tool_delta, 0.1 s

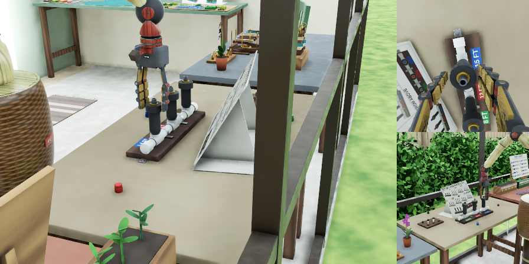R -140 475 1378, 0 100 0, -88 0 48, 63. Base. Camera 633, 0 38 92, 100 1 0

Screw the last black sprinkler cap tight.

R500500500500500442500
